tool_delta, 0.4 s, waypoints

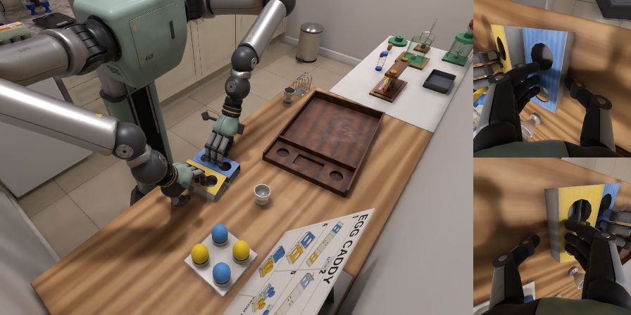R -131 660 502, 25 88 41, 44 -48 76, 40, tips 0 -29 145, 23 28 146, 0 29 147, -23 29 147. L -53 664 633, -25 87 -42, 45 48 75, 40, tips 0 30 145, 23 -28 147, 0 -28 147, -23 -28 146. Base. Camera 1579, 0 72 69, 100 0 0

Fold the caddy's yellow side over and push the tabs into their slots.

R500494501500500500495t500501500i500501500m500495499r500500500 L501502504498500500498t500500500i500502500m500502500r500500500 B500500500
